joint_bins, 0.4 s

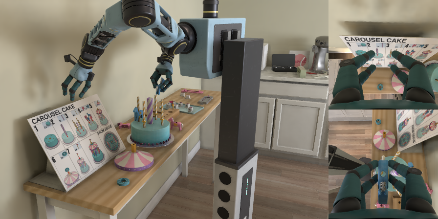R joints 86 45 -101 127 -84 48 -120, 317 8 1146, -15 57 -81, 97 25 0, 17, tips 19 -16 131, 19 17 131, -19 15 130, -19 -15 130. L joints 40 122 -57 133 -102 42 -44, 385 458 1195, 48 13 -87, 26 -97 1, 34, tips 19 25 131, 19 -25 131, -19 -25 131, -19 25 131. Torso joints 913. Base. Camera -615 1147 1483, 59 -75 -29, -78 -62 0

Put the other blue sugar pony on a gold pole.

122 127 122 130 114 122 134 6 128 128 128 128 128 128 128 128 128 128 128 128 128 128 128 128 128 128 128 78 128 128 128 128 128 128 128 128 128 128 128 128 128 128 128 128
